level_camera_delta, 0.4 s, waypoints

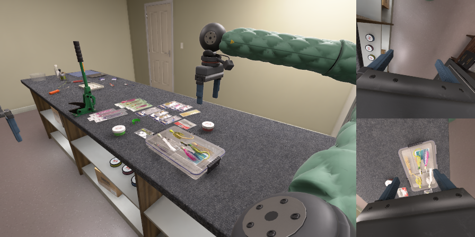R 114 221 626, 0 100 0, -72 0 -70, 88. L -499 270 374, 3 100 -2, -62 0 -78, 110. Camera 1432, 0 44 90, 100 0 0

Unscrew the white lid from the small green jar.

R449520534500560500500 L523525542488475482500
